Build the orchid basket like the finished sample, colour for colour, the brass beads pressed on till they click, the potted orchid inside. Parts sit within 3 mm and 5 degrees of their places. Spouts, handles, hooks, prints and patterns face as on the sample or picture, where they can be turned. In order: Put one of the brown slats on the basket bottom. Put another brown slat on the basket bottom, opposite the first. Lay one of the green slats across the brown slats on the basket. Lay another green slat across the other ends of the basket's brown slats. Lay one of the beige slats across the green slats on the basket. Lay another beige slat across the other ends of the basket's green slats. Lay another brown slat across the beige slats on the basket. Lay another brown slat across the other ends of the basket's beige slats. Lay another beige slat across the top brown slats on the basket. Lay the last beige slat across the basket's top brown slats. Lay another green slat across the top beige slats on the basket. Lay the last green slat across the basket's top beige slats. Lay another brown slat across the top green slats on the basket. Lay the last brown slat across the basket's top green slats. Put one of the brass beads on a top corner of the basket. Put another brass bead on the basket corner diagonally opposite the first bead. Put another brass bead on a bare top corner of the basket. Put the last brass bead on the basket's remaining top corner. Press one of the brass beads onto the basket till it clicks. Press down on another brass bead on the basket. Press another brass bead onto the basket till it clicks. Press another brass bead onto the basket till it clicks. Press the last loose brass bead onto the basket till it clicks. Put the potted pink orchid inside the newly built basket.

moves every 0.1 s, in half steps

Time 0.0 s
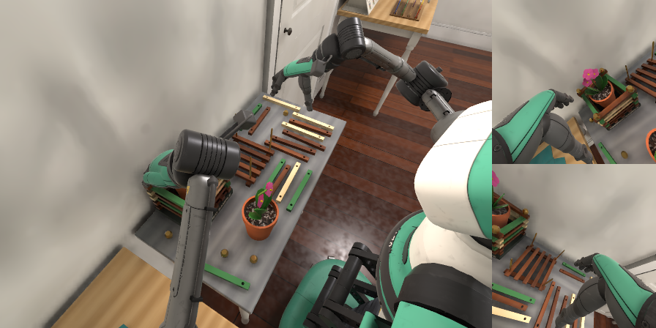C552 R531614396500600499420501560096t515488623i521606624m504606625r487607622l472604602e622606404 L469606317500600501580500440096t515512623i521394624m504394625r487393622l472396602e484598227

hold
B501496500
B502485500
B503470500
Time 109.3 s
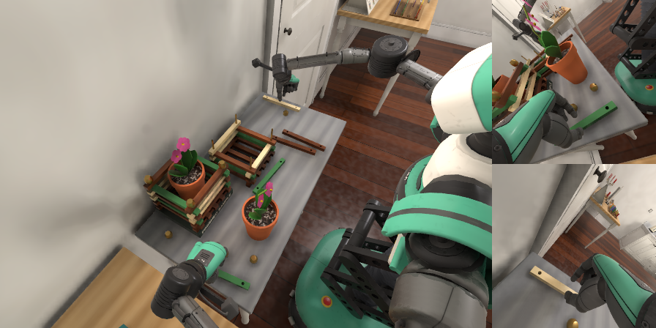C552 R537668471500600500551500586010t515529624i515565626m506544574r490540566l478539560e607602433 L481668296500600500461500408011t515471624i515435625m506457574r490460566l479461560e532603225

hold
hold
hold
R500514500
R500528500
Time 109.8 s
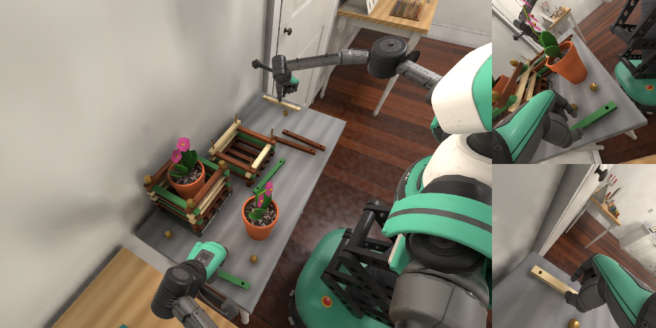C552 R537669471500600500551500586010t515529624i515565626m506544574r490540566l478539560e607603433 L481668296500600500461500408011t515471624i515435625m506457574r490460566l479461560e532603225

R500534500
R500528500
R502516499
hold
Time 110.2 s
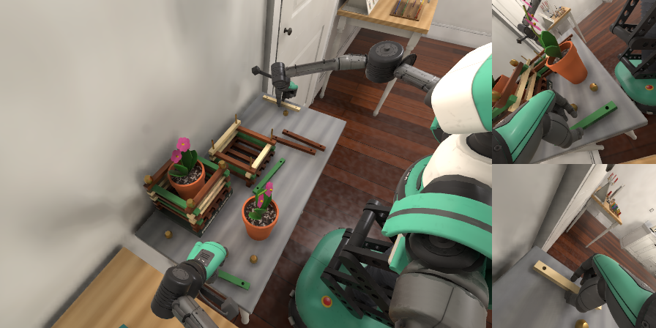C552 R537675471501600500551500586010t515529624i515565626m506544574r490540566l478539560e606606432 L481668296500600500461500408011t515471624i515435625m506457574r490460566l479461560e532603225

hold
hold
Rt500504500i500495500
hold
Rt500504500i501494500
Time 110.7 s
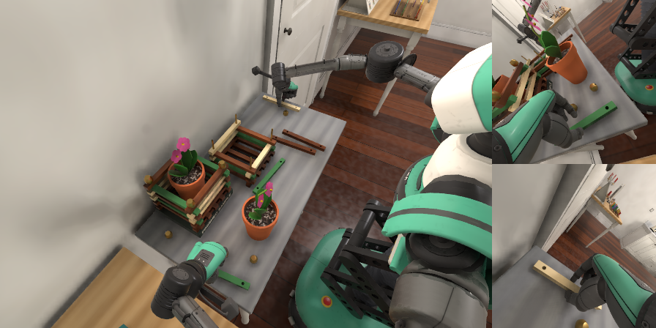C552 R538675471500600500551500586006t515531624i515562626m506544574r490540566l478539560e606606432 L481668296500600500461500408011t515471624i515435625m506457574r490460566l479461560e532603225

Rt500504500i501494500
Rt500503499i501496499
Rt501510497i502490496m500500498r500500498l501501498
Rt502517494i503484493m500500497r500500497
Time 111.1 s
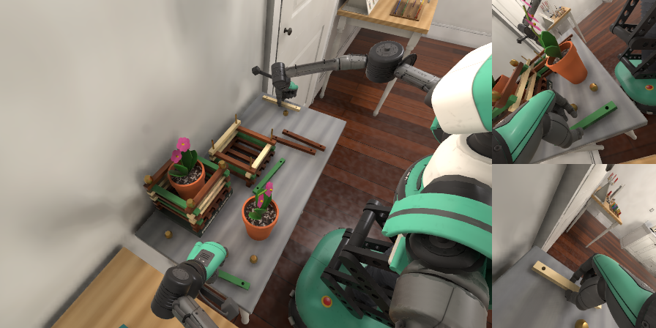C552 R538675471500600500551500586004t515532624i516559626m506544574r490540566l478539559e606606432 L481668296500600500461500408011t515471624i515435625m506457574r490460566l479461560e532603225

Rt502518494i503483493l501501497
Rm500500497r500500497
Ri502483493m500500497r500500497l500500498
R500492500m500500497l500500498
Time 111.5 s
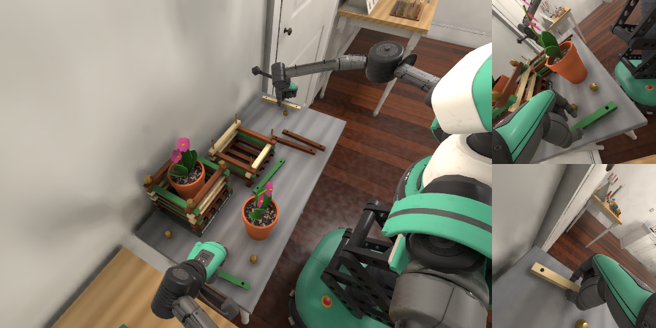C552 R538675471500600500551500586003t515533624i517559625m507544570r490540562l479540556e606606432 L481668296500600500461500408011t515471624i515435625m506457574r490460566l479461560e532603225

R500482500t502518494m500500497r500500497l500500498
R496470491500498500500
R492460475m500500497r500501497l500501498
R486454456500490500500e505470502
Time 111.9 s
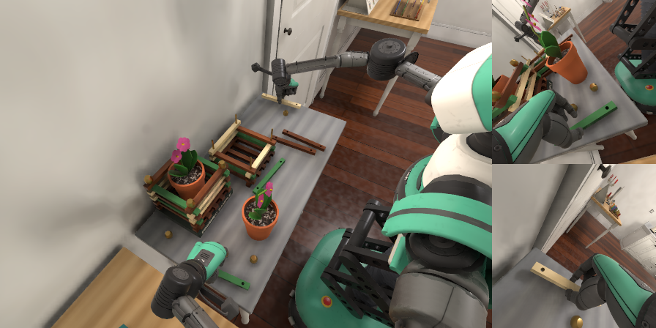C552 R537670469500600500550500587003t515533624i517559625m507544567r490540559l479540554e607604433 L481668296500600500461500408011t515471624i515435625m506457574r490460566l479461560e532603225

R481454436500480500500t503518494m500500497r500501498l500501498e508466503
R478456429500470500500e511468504
R479462431500466500500
R481468434500464500500m500501498r499501499l500501499
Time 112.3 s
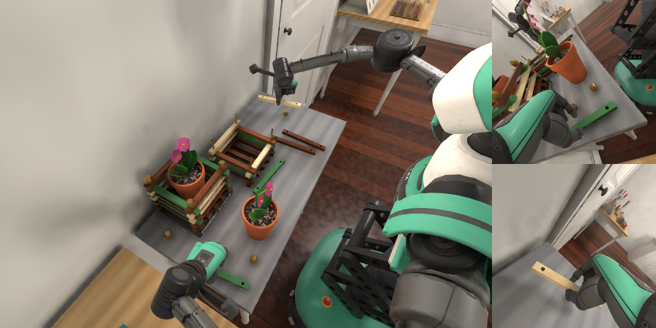C552 R533661455500600500533500595003t516533624i517559625m507544564r490541557l478541552e609597434 L481668296500600500461500408011t515471624i515435625m506457574r490460566l479461560e532602225

R479468435500462500500
R479468435499462498500
R479468435499462498500i502483494r500501499
R479468435498462501500e504478498
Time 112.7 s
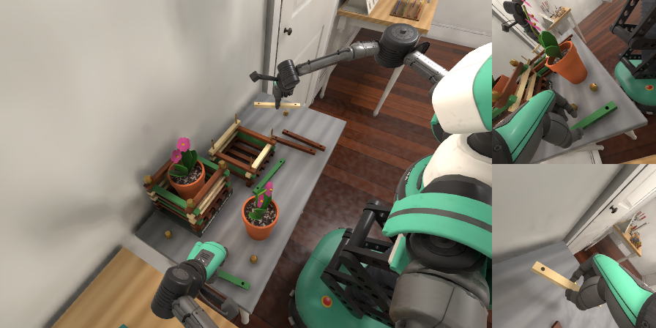C552 R529655441501600501506499600003t516533624i517559625m507545563r490542556l478542551e610594434 L481668296500600500461500408011t515471624i515435625m506457574r490460566l479461560e532602225

R481468436498464501500e503474497
R481470436500464500500
R479470435500462500500
R479470435500462500500
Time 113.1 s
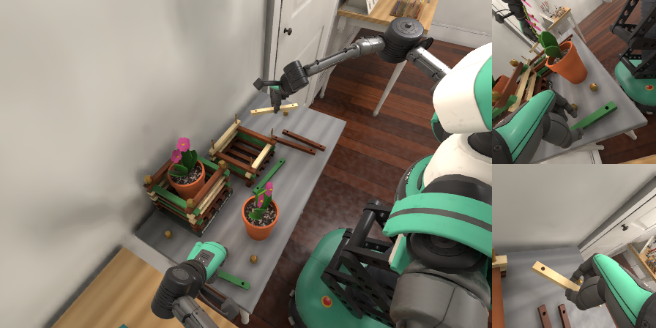C552 R525649429501600501482500598003t516534624i517559626m507545562r490543556l478542551e610589433 L481668296500600500461500408011t515471624i515435625m506457574r490460566l479461560e532602225

R480468437498462501500
R481468436500464500500
R481468436500464500500e494480492
R481470434500462500500
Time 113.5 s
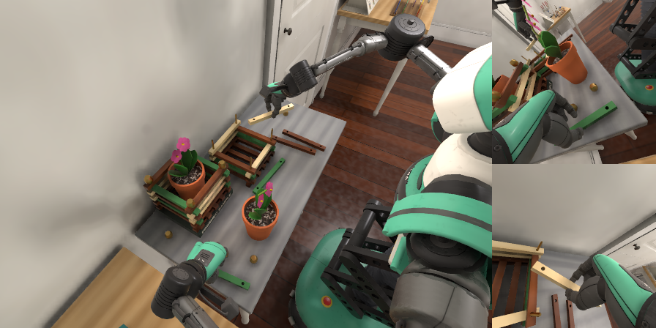C552 R521642414501600501453500588003t516534624i517559626m507545562r490543556l478542551e609586431 L481668296500600500461500408011t515471624i515435625m506457574r490460566l479461560e532602225

R479468435500462500500
R480468437498462501500
R480470437498464501500t504517494
R481474434500464500500
